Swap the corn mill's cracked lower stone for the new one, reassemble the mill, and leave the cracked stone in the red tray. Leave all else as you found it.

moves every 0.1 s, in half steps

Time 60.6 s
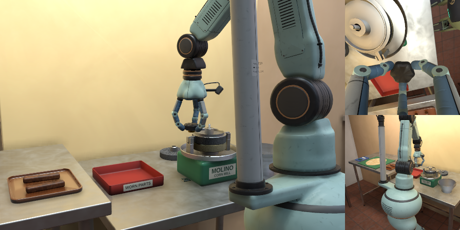C510 R509554516500600501460501408041t500472645i525514646m475515645e560433477

R454566432497574501500
R457572436497576501500
R461578443499574502500
R467584450499572502500
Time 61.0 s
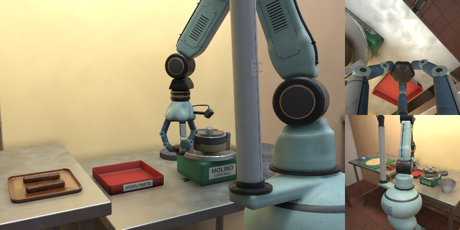C510 R500569502501600500418501443041t500472645i525514646m475515645e547437482

R471590456499568502500
R478592467499554502500
R485594476499542502500
R492578486499524502500
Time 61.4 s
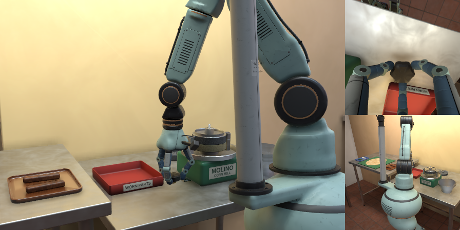C510 R495589494500600500402500481041t500472645i525514646m475515645e528447487

R498558495500510500500
R500536500500504500500
R500522500
R500512500
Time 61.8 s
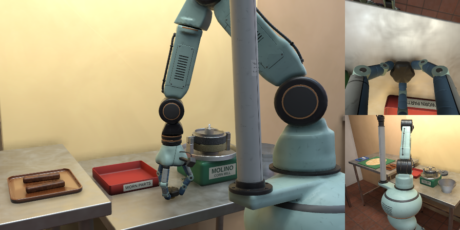C510 R494598494500600500401500486041t500472645i525514646m475515645e521453490

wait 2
Rt500519492i475486487m525485487
Rt500507498i491495497m509494497
Rt500499500i501500500m499500500
Rt500497500i502501500m498502500
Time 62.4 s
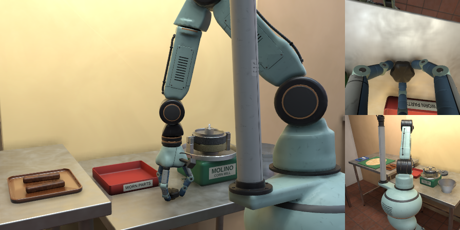C510 R494599494500600500401500486045t500469646i527515646m474515646e520454490

Rt500496500i504502500m496502500
Rm497502500
Ri503502500
Rt500498500i502502500m498501500
R500498500t500495500i505503500m495502500
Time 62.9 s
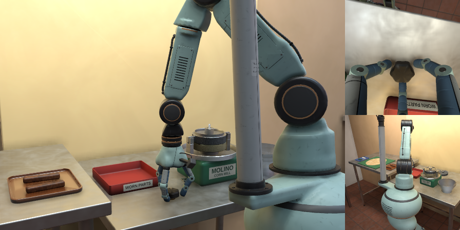C510 R494599494500600500401500486053t500466646i530517646m470518646e520454490

R500486500t500495501m495502501
R502470501t500496501
R504444506500504500500i501501500
R507420511500512500500t500505500i496498500m504498500
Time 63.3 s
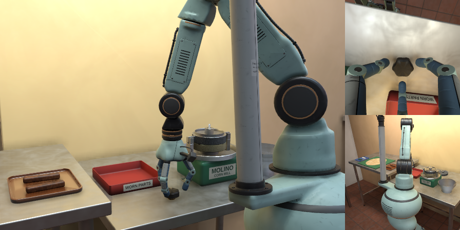C510 R495594494500600500401500486062t500461647i534519646m466519647e526449488

R515410523500526500500t500505500
R524410534500542500500t500505500m505498500
R530412545500560500500t500501500i499500500m501499500
R534420553501570498500t500506499i493496499m508495498
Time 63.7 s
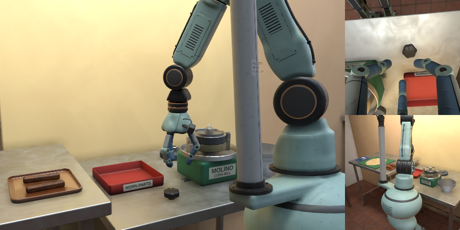C510 R498575500499600500401499510053t500466647i531517646m470517647e545438483

R538424560501576498500t500501500i498499500m502499500
R541430564500576500500t500506499i494496499m507496498
R544436567500578500500t500499501i501501501m498501501
R547440570501578498500
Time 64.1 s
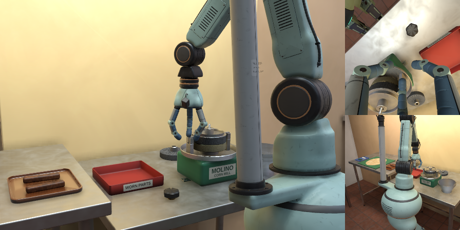C510 R508557515499600500427499568042t500470646i526515646m475514646e559433479

R548444573501578498500
R549452575501576498500
R553464581501572498500
R553478581501562498500
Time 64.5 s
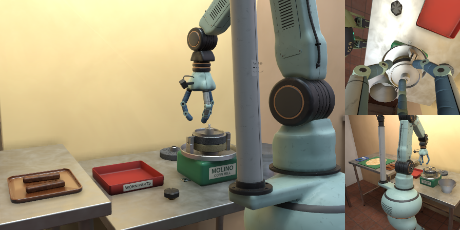C510 R518547529499600500469500595048t500468647i528516647m472516647e563432477

R547504570501550498500
R538532554501534498500
R519556530503516499500
R507568511t500507500i495497500m506497500
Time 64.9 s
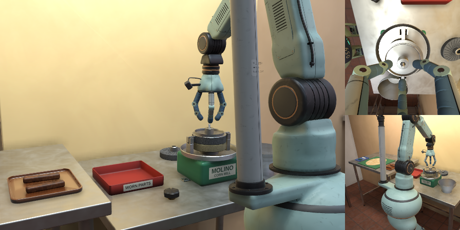C510 R527552543500600499502501600048t500468647i528516647m472516647e561435485

R500556500t500513500i489494500m511494500
R501536498t500513500i489494500m511494500
R501518498t500513499i489493499m511494499
R500506500500500500500t500507497i494496497m506497497
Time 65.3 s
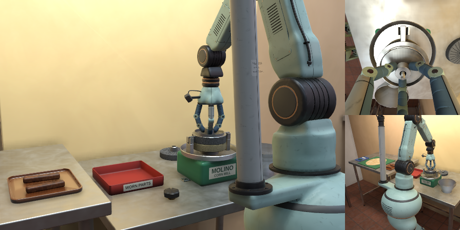C510 R527560543500600500502500600028t500479648i520512648m481511648e558436489

Rt500516491i480488488m519489488
Rt500525484i469481477m530482477
Rt500529483i466480474m533480475
Ri467480475
Rt500528484
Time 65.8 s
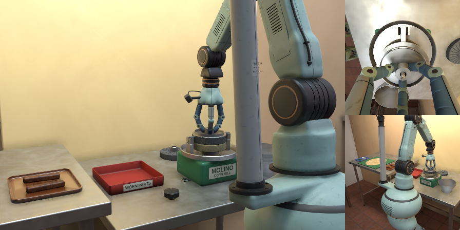C510 R527561543500600500502500600025t500481646i518511646m482510646e558437490

hold
hold
R499484502
R499468502
R500448500
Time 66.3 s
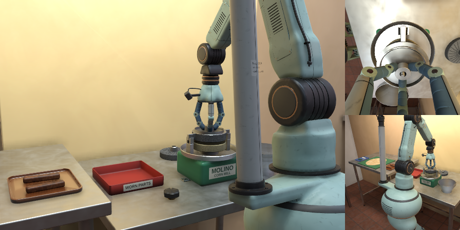C510 R527557543500600500502500600025t500480646i518511646m482510646e558436488

R500432500
R500422500
R501422504
R508430518
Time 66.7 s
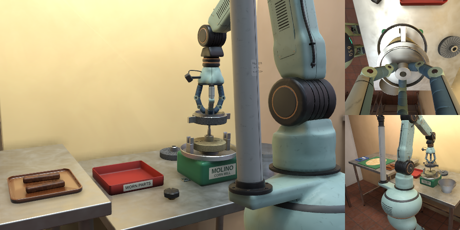C510 R527542544500600500502500600025t500481646i518511646m482510646e563433480

R517442536
R529468562
R538496582
R544520590
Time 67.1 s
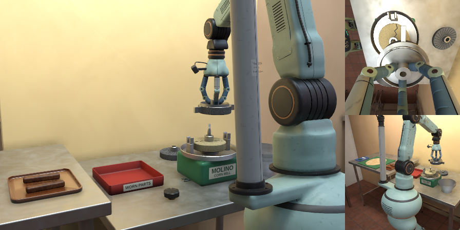C510 R534538558500600499502501600025t500481646i518511646m482510646e563434485

R542536590
R539548585
R538554578
R535560574
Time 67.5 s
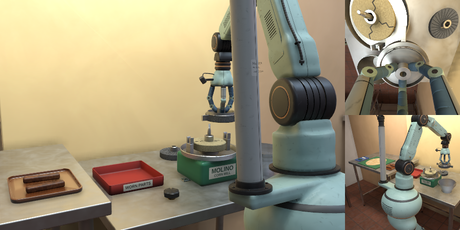C510 R542549576500600499502501600025t500481646i518511646m482510646e560441502

R534566570
R532572565
R527576559
R524582551
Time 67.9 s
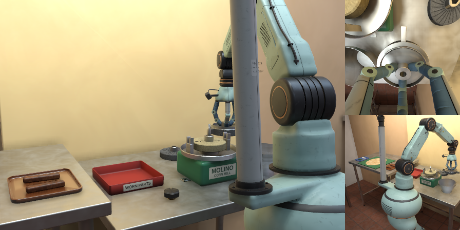C510 R548564589500600499502501600025t500481646i518511646m482510646e560452518

R520586544
R517590534
R513588524
R506574513
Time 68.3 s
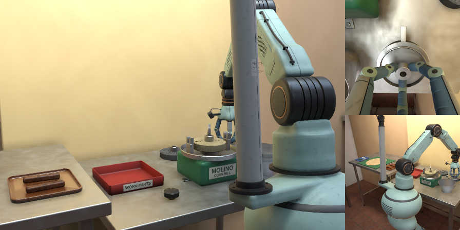C510 R552586597500600499502501600025t500481646i518511646m482510646e560465531

R501554504
R498532499
R499518497
R498504499
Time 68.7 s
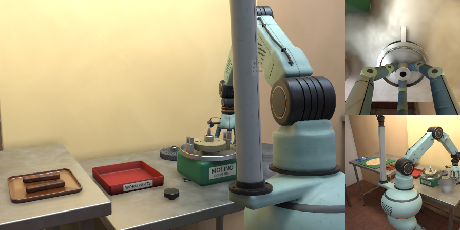C510 R552593598500600500502500600025t500481646i518511646m482510646e560470535

hold
hold
R500496500
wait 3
R500494500
hold
hold
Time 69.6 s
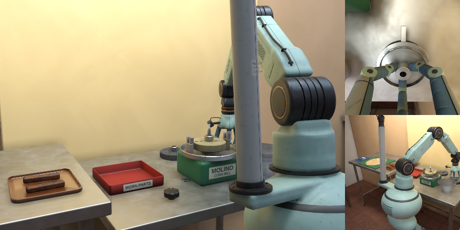C510 R552593598500600500502500600025t500481646i518511646m482510646e560470535

hold
R500500500t500520490i476484484m524486485
Rt500506498i492495497m508496497
Rt500499500i501501500m499501500
Rt500497500i503502500m497501500
Rt500494500i504502500m496502500
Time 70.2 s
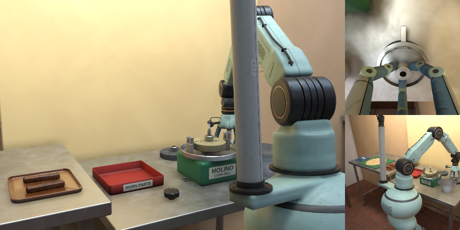C510 R552593598500600500502500600029t500479647i520512647m480512647e560470535

Rt500492500i506503500m494503500
Ri504502500
Rt500497500i502501500m497502500
R500498500t500497500i503501500m497502500
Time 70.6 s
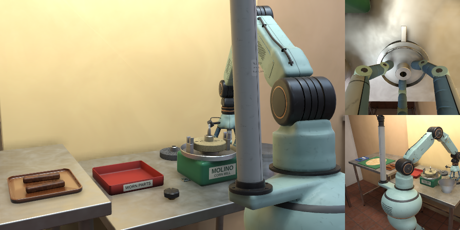C510 R552593598500600500502500600042t500470647i525515647m475515647e560470535

R501488498
R499472497
R496444492
R491418484t500499500m499501500
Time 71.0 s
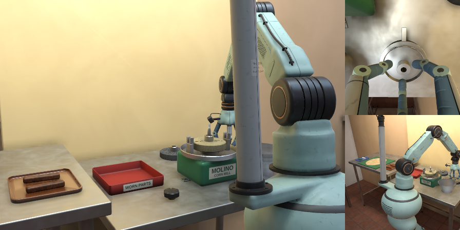C510 R552586597500600500502500600047t500468647i527516647m473516647e560466532

R484410467i501500500
R478414449
R471418438
R468422431
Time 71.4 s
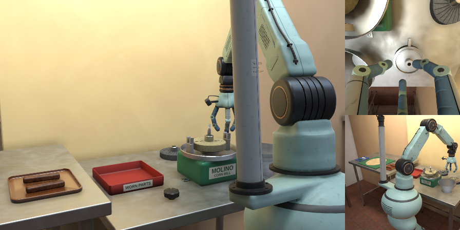C510 R547568587500600501502499600049t500467647i528516647m472517647e560452518

R465430428
R464436423
R463442421
R460446417
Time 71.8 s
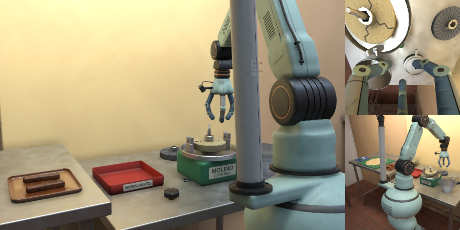C510 R540553570500600501502499600049t500467647i528516647m472517647e560441501

R457454412
R457462412
R457480412
R461504420
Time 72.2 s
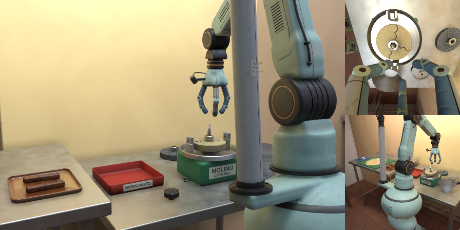C510 R531545551500600501502499600049t500467647i528516647m472517647e562435485

R475540446
R487570472
R495582490
R499580497t500508500i493496500m506496500
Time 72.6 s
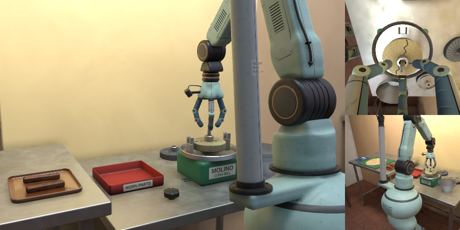C510 R527558543500600500502500600049t500467647i528516647m472517647e559436488

R500560500t500513500i489494500m510494500
R500536500t500513500i489494500m511494500
Rt500509500i490494500m511494500
R500504500t500500499i499500499m505497499
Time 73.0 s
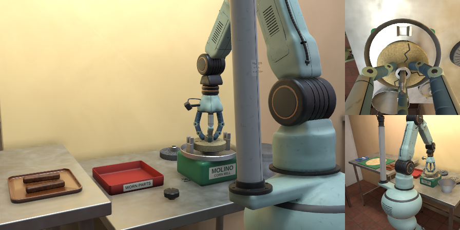C510 R527567543500600500502500600028t500478648i520511648m481512647e555439494

Rt500509496i489494495m509494495
Rt500520490i476487486m522487486
Rt500530483i466481475m532482476
Rt500530482i465480473m533481474
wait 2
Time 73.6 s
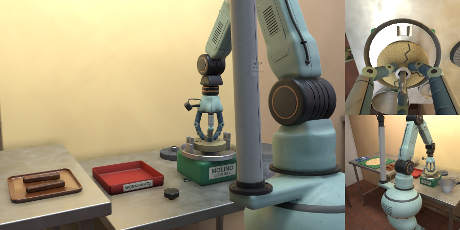C510 R527567543500600500502500600025t500480646i518511647m482511646e555439494

R500484500
R500468500
R499448502
R500434500
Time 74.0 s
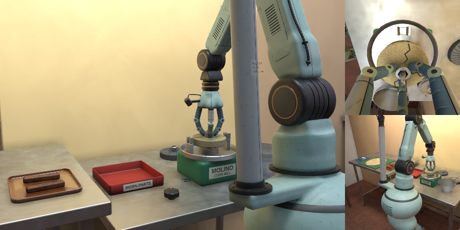C510 R527562543500600500502500600025t500480646i518511647m482511646e557437491

R500422500
R500422500
R500426500
R494430500
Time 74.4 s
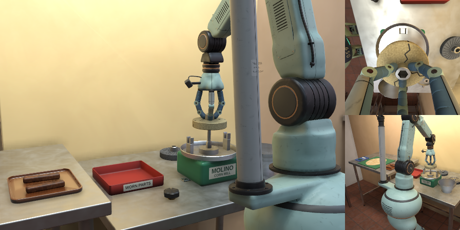C510 R527546543500600500502500600025t500480646i518511647m482511646e562433482

R472438496500496500500
R447452489500490500500
R419480483500484500500
R405504480500478500500t500528484i466479474
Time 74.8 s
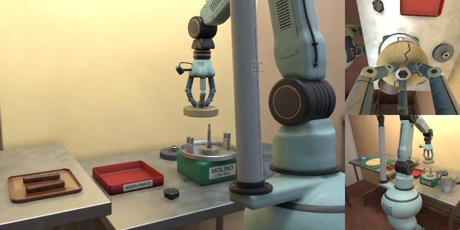C510 R516537541500600500495500600025t500480646i518511647m482511646e562433480

R401522481500474500500
R401532481500472500500
R403540480499470502500
R406544478499468502500
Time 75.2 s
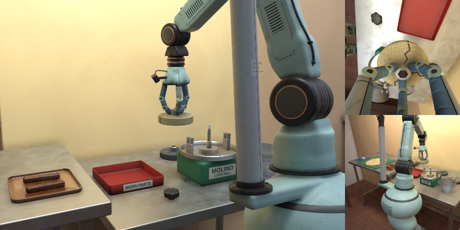C510 R495544536501600500475500597025t500480647i518511647m482511646e551437487

R409548480499468502500
R411552482499470502500
R414556484499470502500
R417558483499470502500
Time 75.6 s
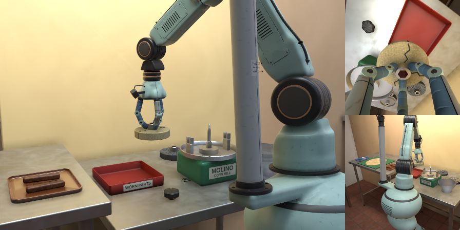C510 R475556532501600500453500588025t500480647i518511647m482511646e536445493

R421564482499470502500
R427570484499472502500
R436574488501476503500
R450574490501482503500
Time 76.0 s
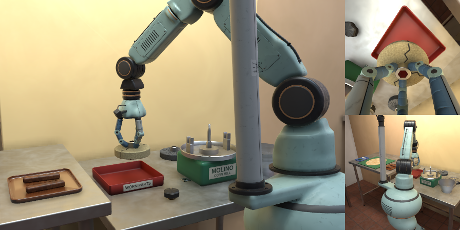C510 R461570529501600500438501578025t500480647i518511647m482511646e521457497

R472558494499488502500
R490538498
R500514500
R502500501502500501500
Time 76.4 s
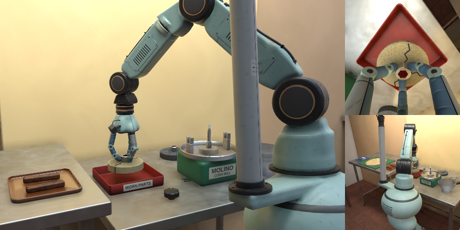C510 R455582528500600499432501573025t500480647i518511647m482511646e515463499

hold
hold
R505508498
R508522496
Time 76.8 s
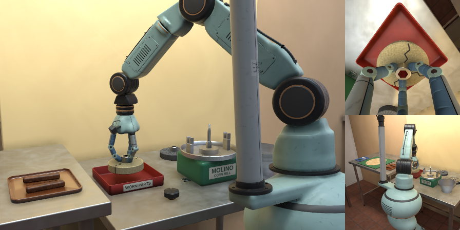C510 R456583528500600500432500573025t500480647i518511647m482511646e515463499

R508538496
R503542499
R503536499i466478473m533481474
R500520500
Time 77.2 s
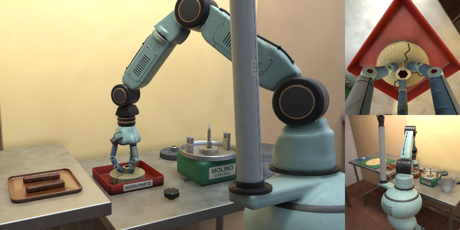C510 R457592528500600500432500573025t500480647i518511647m482511646e512468501

R500508500
hold
hold
R500496500
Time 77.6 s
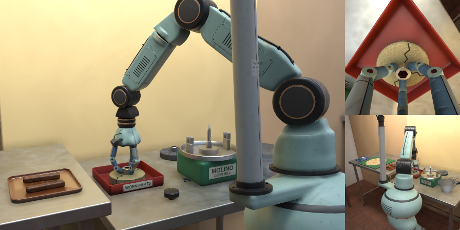C510 R457592528500600500432500573025t500480646i518510646m483511646e512468501

R500496500
hold
hold
R500496500
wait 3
R500500500t500521490i474484484m525485484
Rt500506498i492495497m508495497
Rt500499500i501500500m499501500
Rt500497500i503501500m497502500
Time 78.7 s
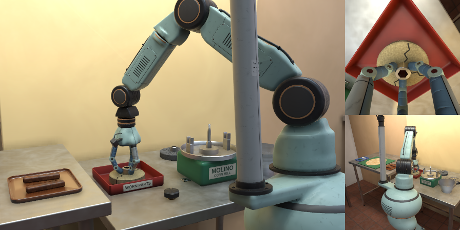C510 R456592528500600500432500573028t500479647i520511647m481511647e512468501

Rt500495499i504502499m496502499
Rt500492499i506504499m493503499
Rt500494500m495502500
Rt500497500i502502500
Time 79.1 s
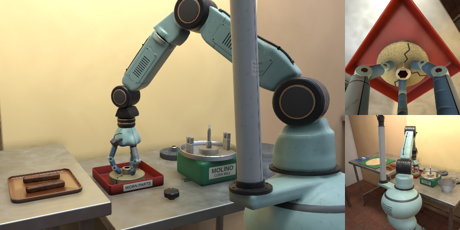C510 R457592528500600500432500573039t500472646i524514646m476514646e511468501

R500498500t500497500i503502500m497502500
R501488498
R502476501m498501500
R505458508
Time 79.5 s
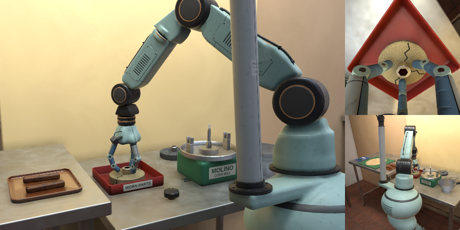C510 R457590528500600500432500573047t500468646i528516646m473516646e513466500

R513446522t500496500i503502500m496502500
R526450550
R540464576
R548478590
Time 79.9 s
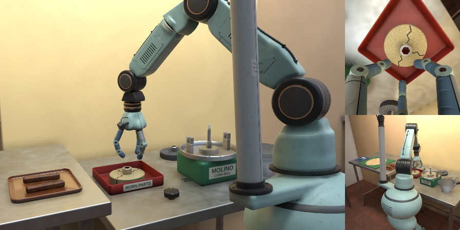C510 R462580538500600500432500573054t500465646i530518646m469518646e519462503

R551486593
R551492593
R551498593
R551500595
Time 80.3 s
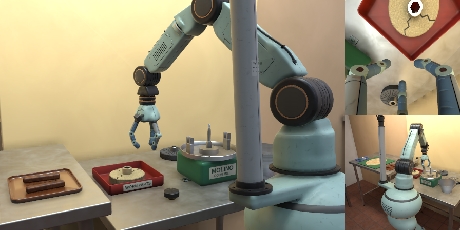C510 R473578558500600500432500573055t500464646i531518646m469518646e525463511

R549502592
R549506592
R551508593
R551510593
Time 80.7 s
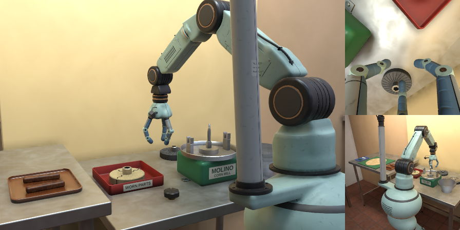C510 R484579578500600500432500573055t500464646i531518646m469518646e529469521

R549510592
R549512588
R542516577
R531518556
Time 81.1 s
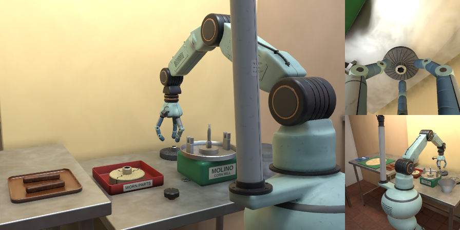C510 R494581597500600500432500573055t500464646i531518646m469518646e533479531

R516514531
R506508513
hold
R499500497500500500500
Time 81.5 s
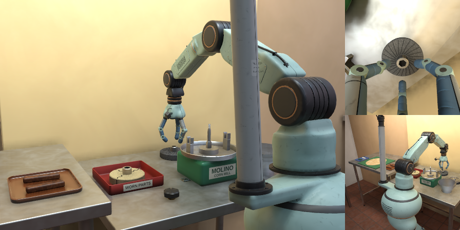C510 R496584601500600500432500573055t500464646i531518646m469518646e534482533

hold
R500502500
R500510500
R501522498
R501534498
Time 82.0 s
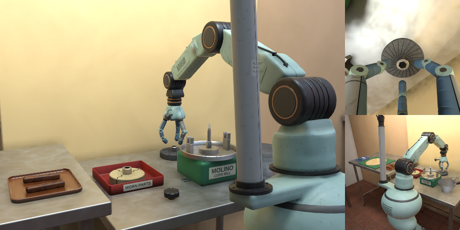C510 R496585601500600500432500573055t500464646i531518646m469518646e534483534

R501542498t500507500i494497500m506497500
R501536498t500512500i490494500m510494500
R500524500t500512500i490494500m510494500
Rt500512500i490494500m510494500
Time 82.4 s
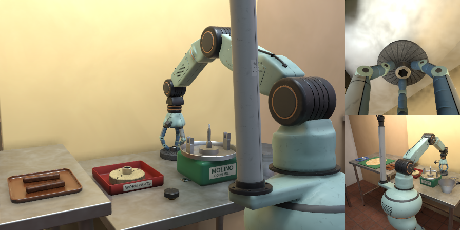C510 R497593601500600500432500573036t500475647i523513646m477513646e533487535

R500504500t500510500i490494500m510494500
Rt500505498i493496497m507496497
Rt500515491i480488487m519489488
Rt500525484i469482476m530483477
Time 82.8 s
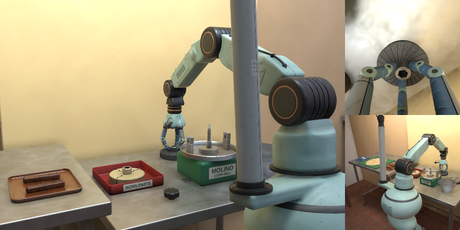C510 R496593601500600500432500573027t500479647i519511647m481511647e533487535

Rt500526484i468481476m531482477
Rm530483478
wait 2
R500484500
R500464500
